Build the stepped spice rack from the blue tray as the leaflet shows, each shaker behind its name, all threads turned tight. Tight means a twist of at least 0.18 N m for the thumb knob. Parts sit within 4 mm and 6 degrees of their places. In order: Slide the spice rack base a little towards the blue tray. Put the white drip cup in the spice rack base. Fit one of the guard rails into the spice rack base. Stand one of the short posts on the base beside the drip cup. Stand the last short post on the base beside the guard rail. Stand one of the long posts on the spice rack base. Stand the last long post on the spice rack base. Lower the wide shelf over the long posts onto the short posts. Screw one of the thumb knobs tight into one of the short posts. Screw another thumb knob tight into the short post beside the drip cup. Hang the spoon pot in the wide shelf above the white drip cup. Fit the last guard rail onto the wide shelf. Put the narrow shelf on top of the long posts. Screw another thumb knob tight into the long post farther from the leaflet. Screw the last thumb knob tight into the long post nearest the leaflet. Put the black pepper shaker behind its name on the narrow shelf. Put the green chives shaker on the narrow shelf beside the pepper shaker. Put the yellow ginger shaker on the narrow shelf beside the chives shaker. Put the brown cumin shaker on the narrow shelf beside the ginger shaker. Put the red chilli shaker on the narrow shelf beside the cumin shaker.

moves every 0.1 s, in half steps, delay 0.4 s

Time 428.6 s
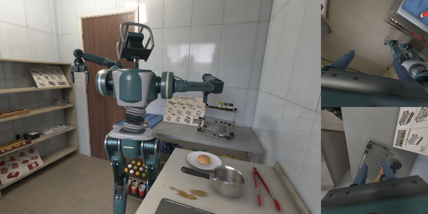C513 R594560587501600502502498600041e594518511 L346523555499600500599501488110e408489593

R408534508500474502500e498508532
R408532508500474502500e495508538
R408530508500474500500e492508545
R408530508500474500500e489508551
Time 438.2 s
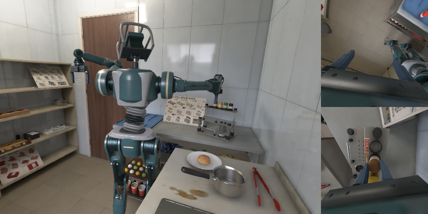C513 R624559591500600501539499592031e593517523 L346523555500600500599500488110e408489593

hold
hold
R500494500
R500486500
R496474501
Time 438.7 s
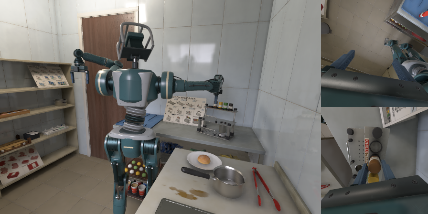C513 R624560591500600501539499592041e593517523 L347523555500600500599501488110e408489593

R490460503500496500500e498484502
R469460504500490500500
R441472506500482500500
R420492507500476500500
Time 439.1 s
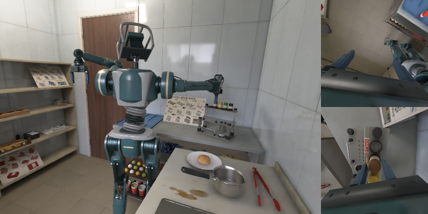C513 R624558591500600501539499592041e593517523 L346523555500600500599501488110e408489593

R410510508500474502500
R406522509500472502500
R404528509500472502500
R404530509500472500500
